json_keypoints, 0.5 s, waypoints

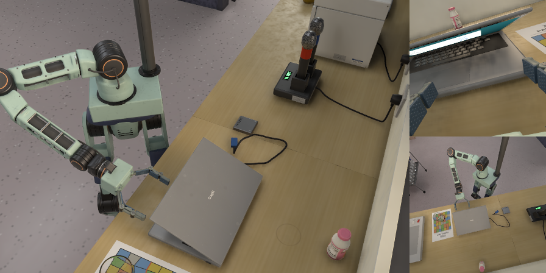R 492 100 48, 58 78 -24, 80 -60 -1, 138. Camera 1216 119 1074, -68 13 -72, 19 98 0
{"arm": {"points": [422.6, 6.6, 77.7, 428.4, 147.3, 49.2, 555.2, 53.1, 47.7]}}

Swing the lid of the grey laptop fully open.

{"arm": {"points": [460.3, 60.1, 58.0, 465.7, 200.9, 29.9, 592.6, 106.9, 27.1]}}
